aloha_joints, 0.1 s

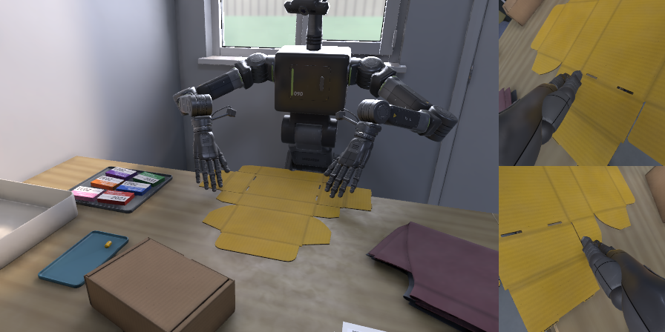R joints 64 49 -54 95 69 -79 5, 521 -252 832, -23 -12 -97, 82 52 -26, 28, tips 55 104 74, 27 144 97, 5 150 105, -18 145 97, -39 118 91. L joints 61 47 -53 108 61 -82 21, 491 190 843, -17 10 -98, -86 48 19, 29, tips 55 -104 74, 27 -144 97, 5 -151 105, -18 -145 97, -40 -121 88. Torso joints 230. Base. Camera 1518 174 1321, -88 -26 -40, -28 96 0
[1.063, 0.814, -0.928, 1.885, 1.061, -1.423, 0.366, 0.30, 0.055, -0.104, 0.074, 0.027, -0.144, 0.097, 0.005, -0.151, 0.105, -0.018, -0.145, 0.097, -0.040, -0.121, 0.088, 1.110, 0.854, -0.942, 1.650, 1.208, -1.386, 0.091, 0.29, 0.055, 0.104, 0.074, 0.027, 0.144, 0.097, 0.005, 0.150, 0.105, -0.018, 0.145, 0.097, -0.039, 0.118, 0.091, 0.230, 0.000, 0.000, 0.000]

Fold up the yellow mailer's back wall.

[0.960, 0.807, -0.960, 2.032, 0.866, -1.265, 0.513, 0.31, 0.055, -0.104, 0.074, 0.027, -0.143, 0.097, 0.005, -0.153, 0.102, -0.018, -0.145, 0.097, -0.040, -0.123, 0.085, 1.089, 0.854, -0.911, 1.544, 1.290, -1.294, -0.147, 0.31, 0.055, 0.104, 0.074, 0.027, 0.145, 0.095, 0.005, 0.153, 0.102, -0.017, 0.145, 0.098, -0.040, 0.123, 0.085, 0.230, 0.000, 0.000, 0.000]
